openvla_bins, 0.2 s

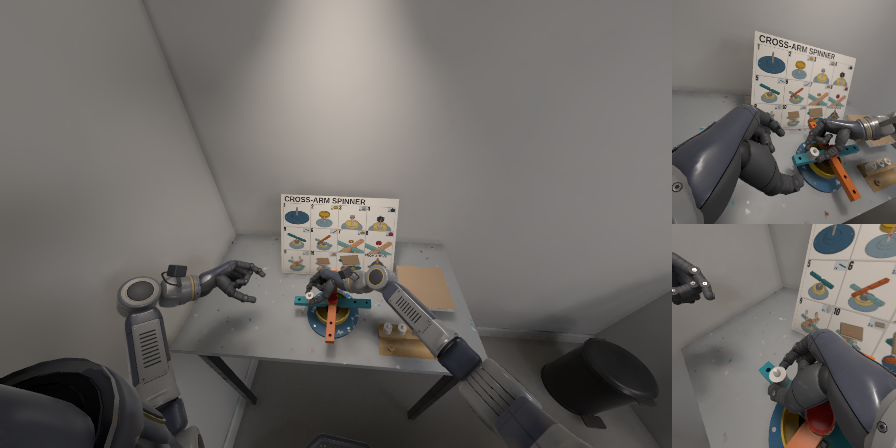R -77 223 696, -68 72 18, -44 -58 69, 13, tips 18 26 124, 16 65 125, 7 45 62, -10 43 55, -22 41 51. L -214 165 600, 80 48 35, -7 65 -75, 41, tips 15 -8 125, 15 -85 126, 6 -43 74, -10 -41 66, -21 -39 60. Base. Camera 710, 0 -76 -65

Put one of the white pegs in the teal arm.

128 128 128 128 128 128 42 128 127 128 128 128 128 128 128 128 128 128 128 128 128 128 128 128 128 128 128 128 108 128 128 128 128 128 128 128 128 128 128 128 128 128 128 128 128 128 128
